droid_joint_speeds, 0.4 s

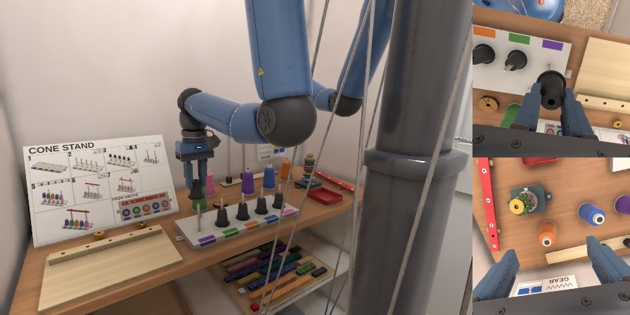R joints 12 14 99 0 -113 -12, 502 -307 257, 0 0 -100, 0 100 0, 94. L joints 6 -20 119 0 -100 -6, 310 243 174, 0 1 -100, -1 100 1, 30. Torso joints 831. Base. Camera -324 498 424, 82 -51 -25, -52 -85 0

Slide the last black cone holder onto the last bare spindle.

[0.00, 0.00, 0.00, 0.00, 0.00, 0.00, 0.00, -0.04, 0.00, -0.08, 0.00, 0.08, 0.04, 1.00, 0.000, 0.000, 0.000, 0.000]
